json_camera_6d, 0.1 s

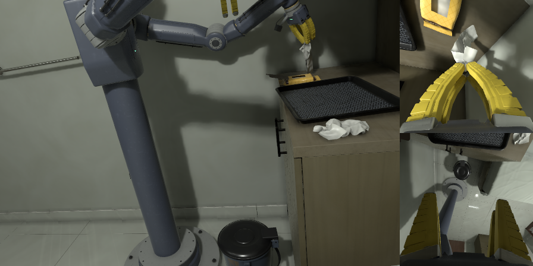R 96 -368 915, 18 91 38, -8 39 -91, 110. L 473 -402 1270, 57 69 44, -33 -30 89, 0. Camera 1252, -18 -91 -37
{"right": {"position": [0.096, -0.368, 0.915], "rotation": [0.981, -0.131, -0.146, -0.084, 0.395, -0.915], "gripper": 0.110}, "left": {"position": [0.473, -0.402, 1.270], "rotation": [-0.754, 0.655, -0.057, -0.329, -0.301, 0.895], "gripper": 0.000}}

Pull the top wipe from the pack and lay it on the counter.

{"right": {"position": [0.096, -0.368, 0.915], "rotation": [0.981, -0.131, -0.146, -0.084, 0.394, -0.915], "gripper": 0.110}, "left": {"position": [0.492, -0.427, 1.265], "rotation": [-0.755, 0.651, 0.078, -0.191, -0.332, 0.924], "gripper": 0.000}}
